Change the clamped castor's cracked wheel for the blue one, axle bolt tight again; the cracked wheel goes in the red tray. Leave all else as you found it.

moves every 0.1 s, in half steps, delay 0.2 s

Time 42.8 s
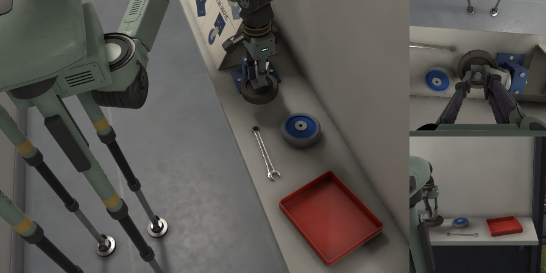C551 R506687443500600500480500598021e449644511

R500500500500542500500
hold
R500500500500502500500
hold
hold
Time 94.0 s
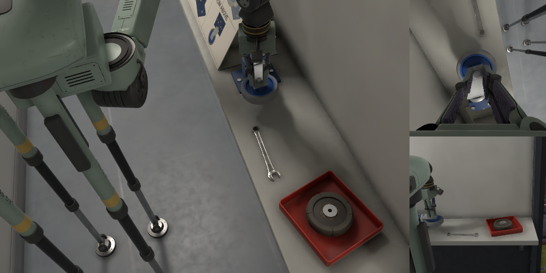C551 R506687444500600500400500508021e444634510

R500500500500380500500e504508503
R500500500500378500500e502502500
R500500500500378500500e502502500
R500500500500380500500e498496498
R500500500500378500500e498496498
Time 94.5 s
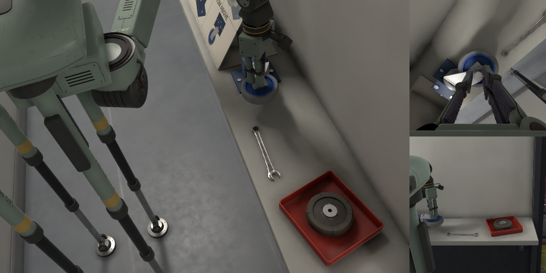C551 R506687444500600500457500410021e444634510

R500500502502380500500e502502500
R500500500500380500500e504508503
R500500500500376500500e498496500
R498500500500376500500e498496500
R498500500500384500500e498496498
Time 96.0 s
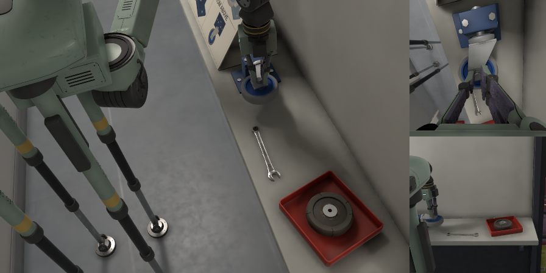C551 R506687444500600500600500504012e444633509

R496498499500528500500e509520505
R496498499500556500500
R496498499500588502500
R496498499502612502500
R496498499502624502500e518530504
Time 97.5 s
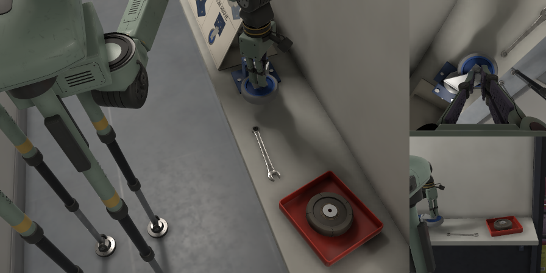C551 R507687443501600499435500424012e448643511

R497500508504626501500e496494499
R497500508502624500500e498498500
R497500508502626500500e500498498
R499500508504628501500e496490499
R499500508504624501500e500498500
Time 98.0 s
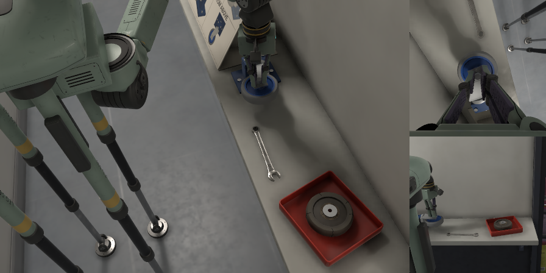C551 R506687443500600499403501524012e448644511

R499500506502622498500e500502500
R501500506502626500500e502502500
R501500506502626500500e500498500
R501500504502618498500
R501500504500602498500e502510502
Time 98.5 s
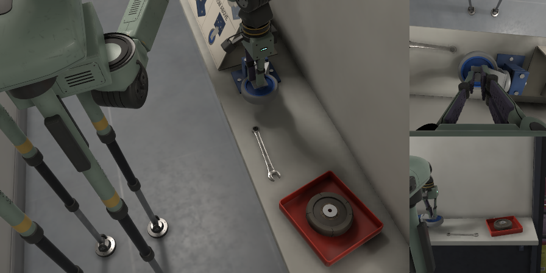C551 R506687443500600499479501598012e449644512

R502498502500576500500e498496500
R500498502502540500500
hold
R500498502500504500500
hold
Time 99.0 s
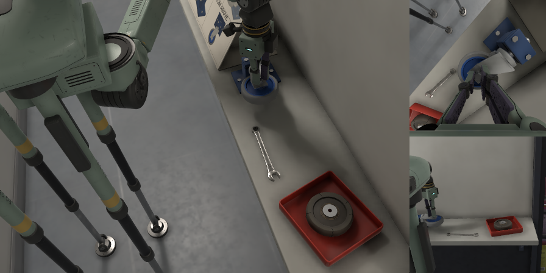C551 R506687444500600500550501586012e449645512

hold
R500498500500500500510
R500498500500500500509
hold
hold
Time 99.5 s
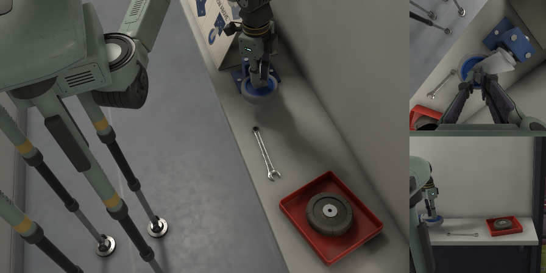C551 R506687444500600500553501585013e449645512

R500502500500494500500
R500502500500474500500
R500500500500448500500
R500498500500416500500e477452491
R500500500500392500500
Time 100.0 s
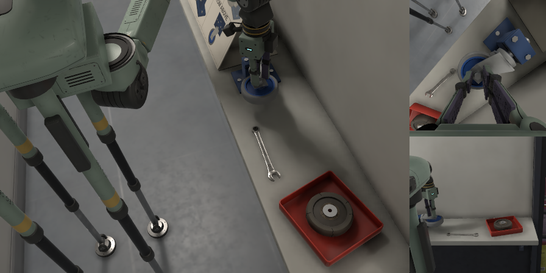C551 R506687444500600500550501586021e449644512

R500500500500380500500e479456489
R500500500500380500500e491478495
R502500500500382500500e500498500
R502500500500378498500e504508503
R500500500500376498500e498500500
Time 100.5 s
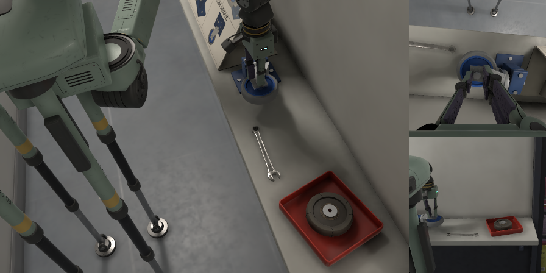C551 R506687444500600500458500591021e444634509

R500500500500380500500e498498500
R500500500500378500500e500500500
R500500500500380500500e500500500
R500500500500378500500e500502502
R500500502500378500500e504510503
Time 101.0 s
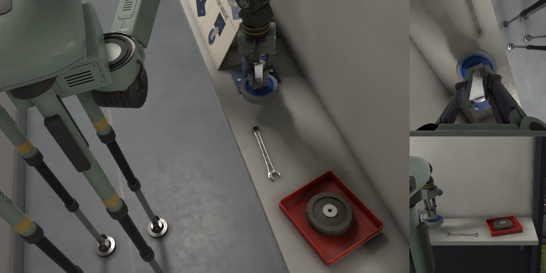C551 R506687444500600500400500505021e444634509

R502500500500378500500e500498500
R500500500500378500500e498498500
R500498500500378500500e500500502
R500500500500378498500e498502502
R500500500500378500500e500502502
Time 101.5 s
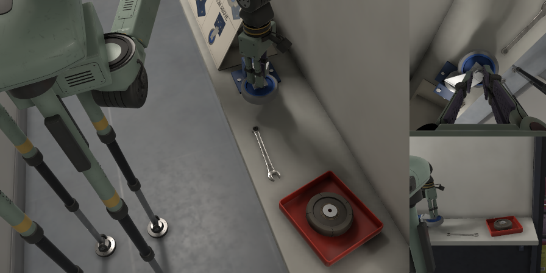C551 R506687444500600500449500414021e444634509

R498500500500380500500e498498500
R500500500500380500500e496494499
R500502500500380500500e500502500
R500500500500378500500e504508503
R500498500500382500500e500500500
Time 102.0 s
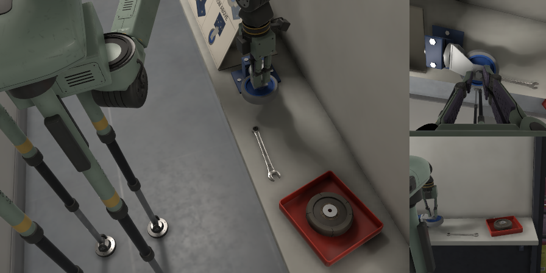C551 R506687444500600500543500410021e444634509

R498500500500402500500e496490497
R498500500500428500485e502506502
R500500500500462500500
hold
hold
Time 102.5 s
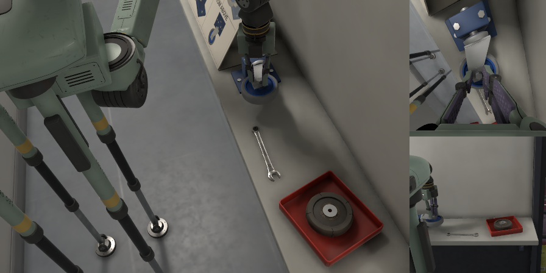C551 R506687444500600500600500490019e444634510

hold
hold
hold
hold
R496500501500506500500
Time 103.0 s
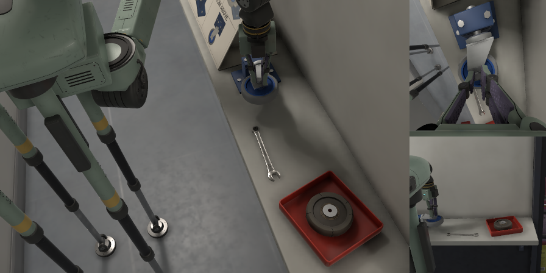C551 R506687444500600500600500497012e444635510

R498500502500528502500e509520505
R498500502502554502500
R498500502502586500500
R496500501500608500500e513532506
R496500501500620502500e510522503
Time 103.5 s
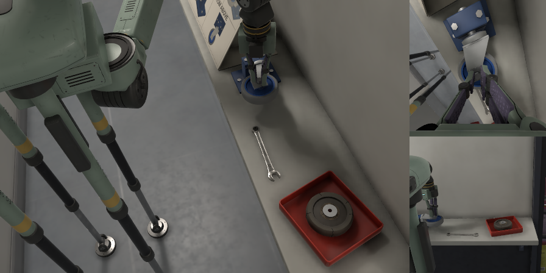C551 R506687444500600500598500478012e446638510

R496500501502622502500e502502500
R496500503502624502500e502506502
R496500503502624502500e500502502
R496500503502626502500e500500500
R496500503502626502500e498496500
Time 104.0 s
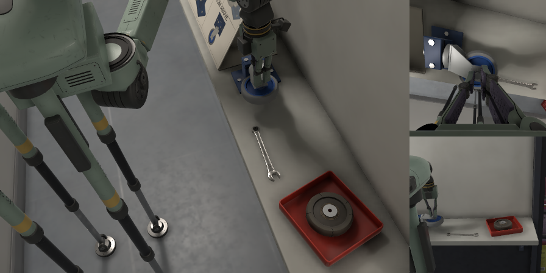C551 R507687444501600500533500406012e448643511

R495500505502622502500e496494499
R495500505502624500500e496496499
R495500505502622500500e500502500
R495500505502622500500e498498500
R497500506504622501500e502502500
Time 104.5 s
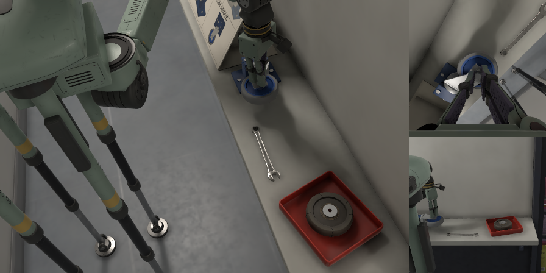C551 R507687443501600499432500427012e448643511

R497500506504624501500e498496500
R497500506502622500500e494492499
R497500506502622500500e498498500
R497500506502620500500e498496500
R499500506502624500500e502504500
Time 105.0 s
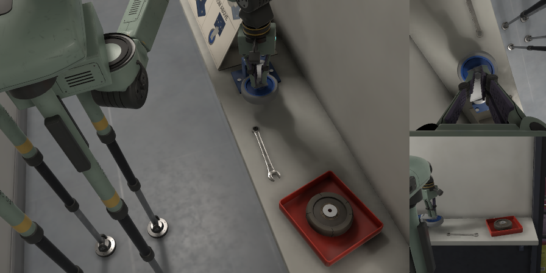C551 R506687443500600499404501527012e448643511

R499500506502622500500e498496500
R499500506502624498500e500502500
R499500504502622498500e500500500
R499500504502618500500
R499500504502600500500e504508501
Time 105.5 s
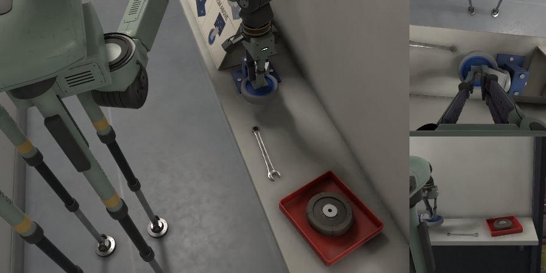C551 R506687443500600499478501598012e449644512

R499500504500576500500e496494499
R500500502502540500500
R500500502502516500500
hold
hold
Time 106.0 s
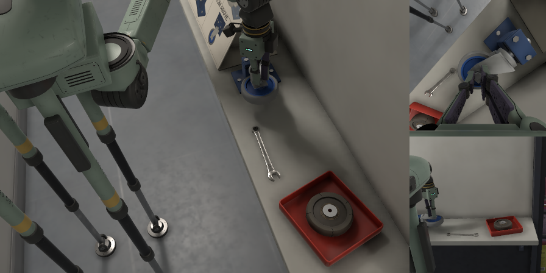C551 R506687444500600500550500586012e449645512

R500500502500500500510
R500500502500500500509
hold
hold
R500500500500496500500
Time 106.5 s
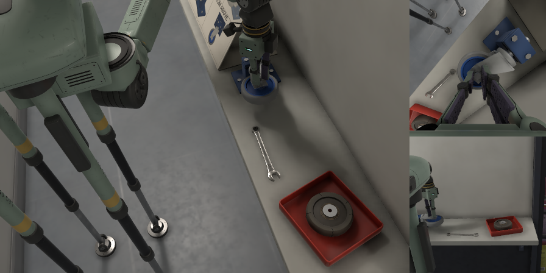C551 R506687444500600500551500586018e449645512

R500500500500474500500
R500500500500446500500
R500500500500416500500e479454491
R500500500500394500500
R500500500500382500500e479458489
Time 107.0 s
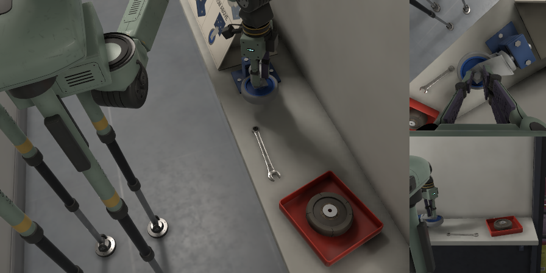C551 R506687444500600500534500594021e448643511

R500500500500378500500e489478494
R500500500500378500500e498498500
R500498500500378498500e504508503
R500500500500380498500e502506502
R500500500500378500500e502502500
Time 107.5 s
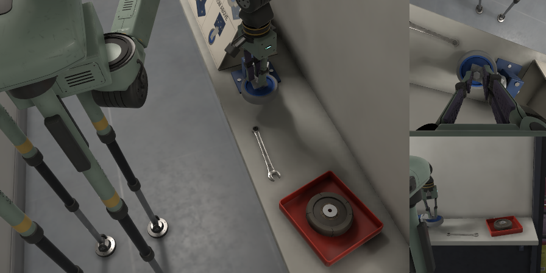C551 R506687444500600500437500578021e444634509

R500500500500380500500e500500500
R502500500500380500500e498494498
R502500500500378500500e500498500
R500500500500380500500e501508504
R500500500500380498500e496496499
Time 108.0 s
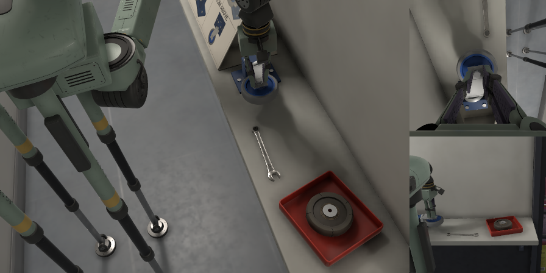C551 R506687444500600500402500481021e444634509

R500500500500380500500e496498501
R500500500500380500500e500502502
R500500500500376500500e498498500
R500500502500380500500e498500500
R498500500500378500500e498502502
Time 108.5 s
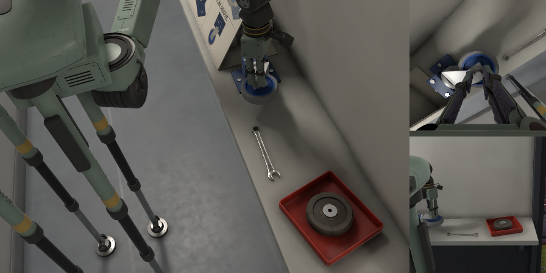C551 R506687444500600500472500404021e444635510

R500500500500380500500e500500500
R500500500500380500500e502504502
R500500500500378500500e498496500
R500500500500384500500e498496500
R500500500500402500500e498496498
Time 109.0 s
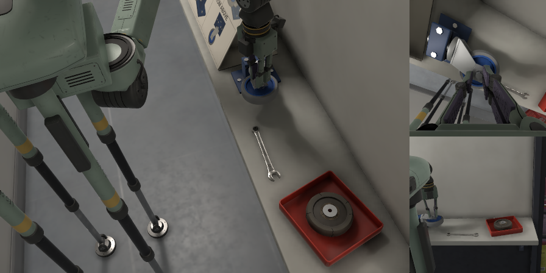C551 R506687444500600500563500422021e444635510

R500500500500430500486e506512503
R500500500500460500500e507516505
hold
hold
hold
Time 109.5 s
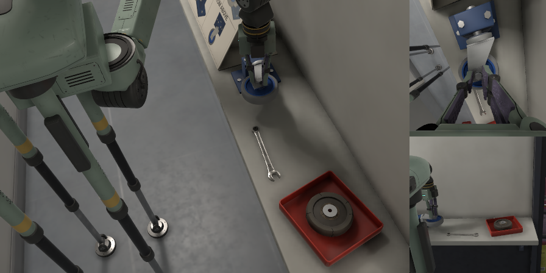C551 R506687444500600500600500497015e444636510

hold
hold
hold
R496500499502506500500
R496500499502526500500
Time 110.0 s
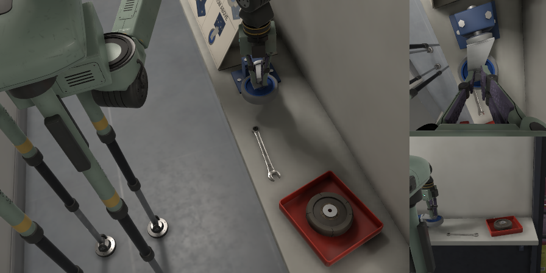C551 R506687444500600500600500498012e445636510

R496500499500554502500
R496500499500588502500e521548511
R496500499500612502500e515534506
R496500499500620502500e510522503
R496500501500624502500e500502500
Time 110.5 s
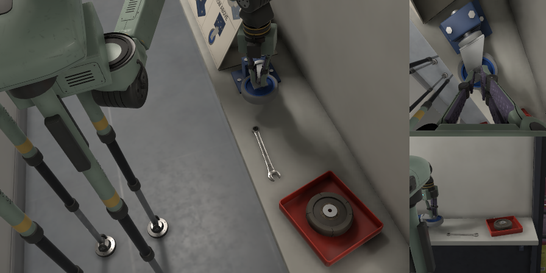C551 R506687444500600500596500473012e447641511

R494500501502622502500e502504502
R494500501502624502500e500502502
R494500503502622502500e500500500
R494500503502624502500e498498500
R493500505502624502500e496494499
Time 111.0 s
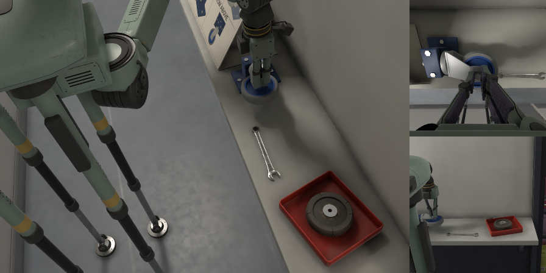C551 R507687444501600500524500403012e449644511

R493500505502626502500e498498500
R495500505504626503500e500498500
R495500507504622501500e498498500
R495500507504624501500e502504500
R497500508504624501500e498496500
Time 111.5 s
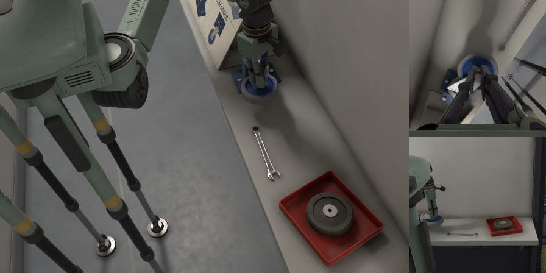C551 R507687443501600499418500443012e449644512

R497500508504622501500e494486497
R497500508502622500500e496496499
R499500508502624500500e498498500
R499500508504626501500e504504501
R499500506504622499500e500496498
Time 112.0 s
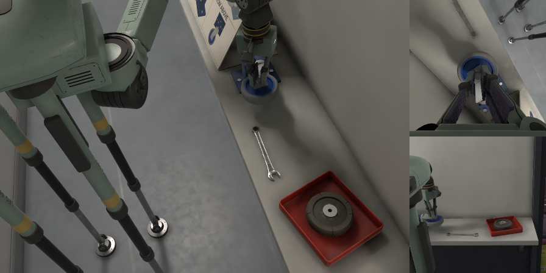C551 R506687443501600499406501535012e448644512

R501500506502624500500e500498500
R501500506502622500500e500500500
R501500504502618500500
R501500504502600498500e504508501
R502500502500572498500e494492499
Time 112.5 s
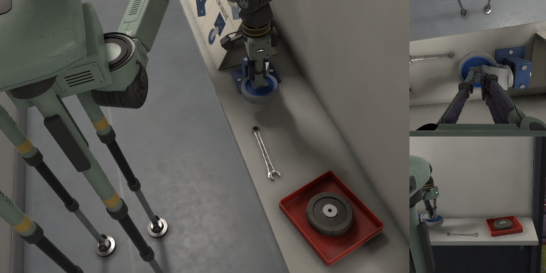C551 R506687444499600499488501599012e449644512

R500500502500540500500
R500500502500516500500
hold
hold
R500500502500500500510
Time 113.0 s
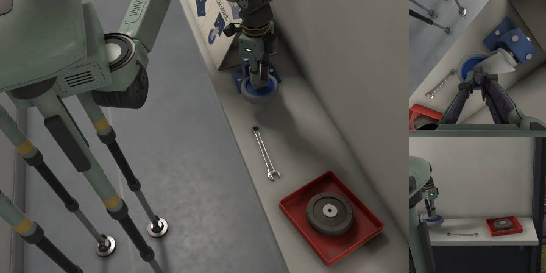C551 R506687444500600500552501585012e449645512

R500500502500500500509
hold
hold
R500500498500494500500
R500500498500474500500
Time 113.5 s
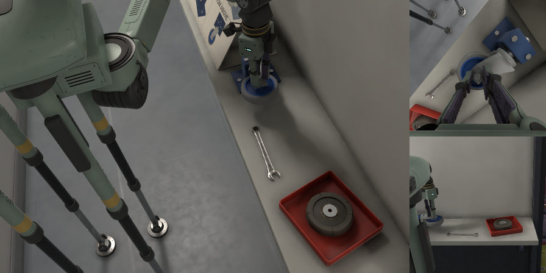C551 R506687444500600499552501585021e449646512

R500500500500448500500
R500500500500414500500e479452491
R500500500500392500500
R500498500500380500500e482454487
R500500500500380500500e491478493
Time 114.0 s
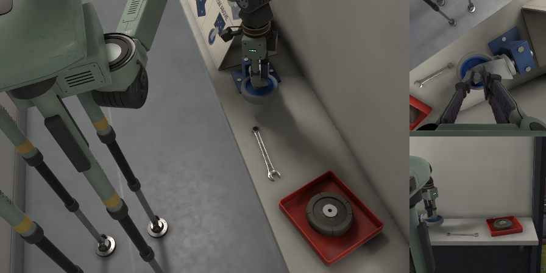C551 R506688444500600500519500598021e447640511

R502500500500380500500e500498498
R502500500500380500500e504510503
R502498500500378500500e498498500
R500500500500378500500e498498500
R500500500500378500500e500502502
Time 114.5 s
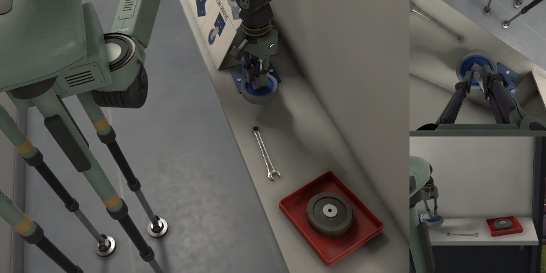C551 R506687444500600500423500563021e444635510

R500500500500378498500e500502502
R500500500500380500500e502504502
R500500500500378500500e500500500
R500500500500378500500e498496498
R500500502500378500500e500502500
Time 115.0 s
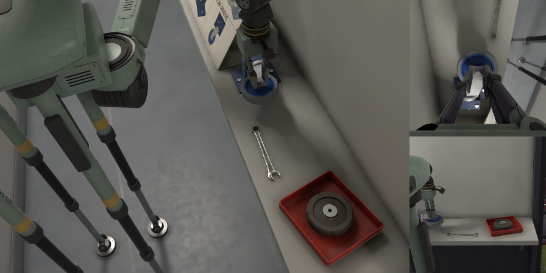C551 R506687444500600500404500471021e444635510

R500500502500378500500e502506502
R500500500500380500500e498496500
R500500500500378500500e500500500
R498500500500378500500e500502500
R500500500500380500500e500500500
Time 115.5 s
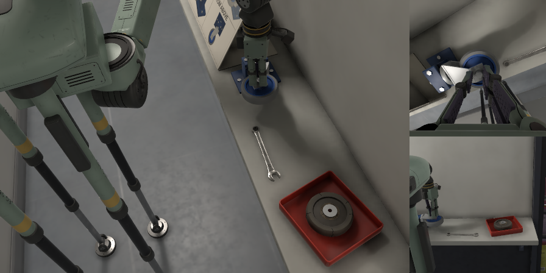C551 R506687444500600500481500402021e444635510

R500500500500380500500e500496498
R500500500500378500500e498494498
R498500500500384500500e500500500
R498500500500402500500e496492497
R500500500500428500485e500496498
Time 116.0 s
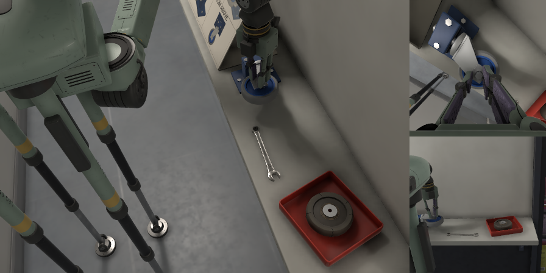C551 R506687444500600500584500446021e444634510

R500500500500460500500
hold
hold
hold
hold
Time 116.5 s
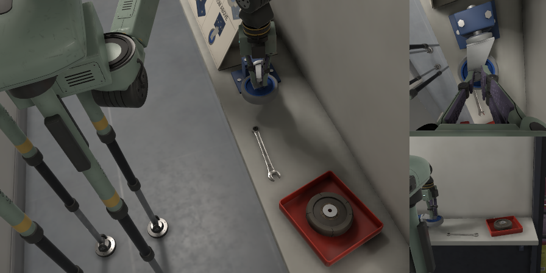C551 R506687444500600500600500498013e444633509

hold
hold
R496500499500506502500
R496500499500526502500
R496500499502552500500e515532508
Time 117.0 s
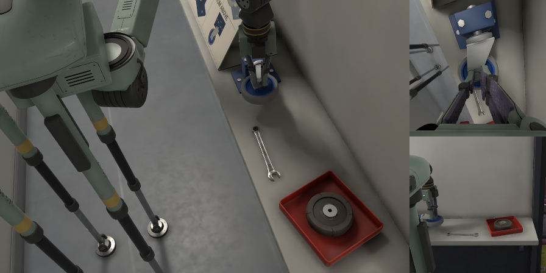C551 R506687444500600500600500498012e444633509

R496500499502584500500
R496500501500608502500
R496500501500618502500e513532506
R496500501502622502500e508516503
R496500501502620502500e500498500
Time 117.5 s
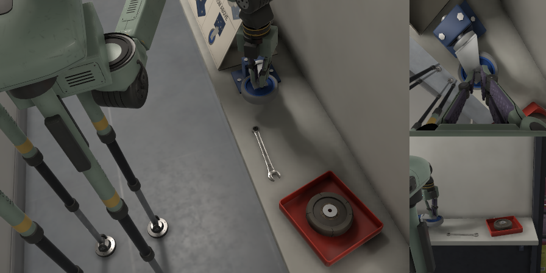C551 R507687444501600500585499447012e447642511

R496500501502620502500e500500500
R494500503502620502500e500500500
R494500503502620502500e498496500
R494500503502618502500e502502500
R495500505502618502500e498498500
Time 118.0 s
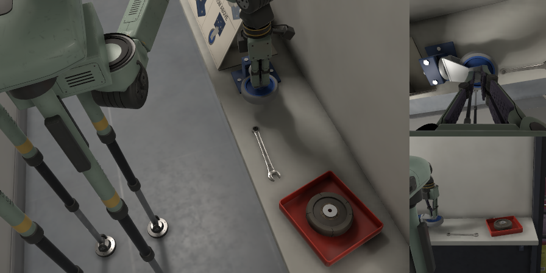C551 R507688444501600499495499400012e448644512

R495500505504622503500e500498500
R495500505504620501500e498496500
R495500507502618500500e496496499
R497500508502620500500e500502500
R497500508504622501500e498496500
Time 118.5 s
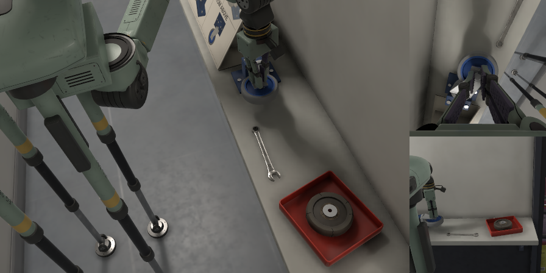C551 R507688443501600499416500445012e449644512

R497500508504614501500e502502500
R499500508504594501500e496492499
R499500508502572500500e494488497
R499500506502540500500e494490499
hold
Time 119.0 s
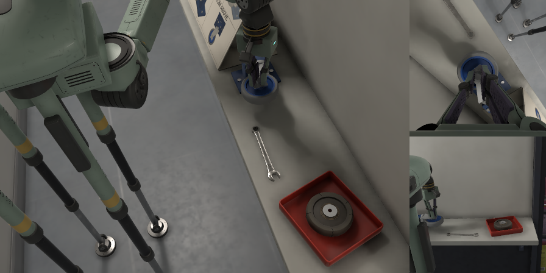C551 R506688443500600499413501549012e449644512

hold
R501500506502504500500
R501500506502514500500
R501500506502526498500
R501500506502534498500
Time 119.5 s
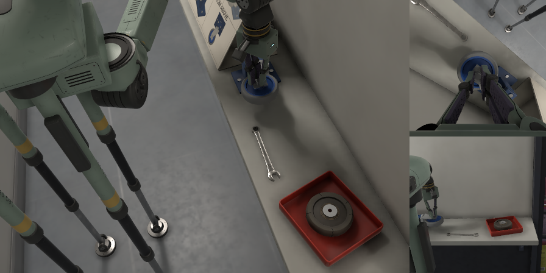C551 R506688443500600499423501564012e448643512

R501500506502534500500e498496500
R501500506502534500500e490478497
R501500506502534498500
R501500506502534498500
R501500506502534500500
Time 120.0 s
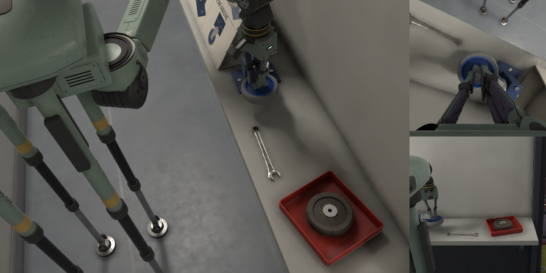C551 R506688443500600499440501580012e448643512

R500500500500500500500
hold
hold
hold
hold
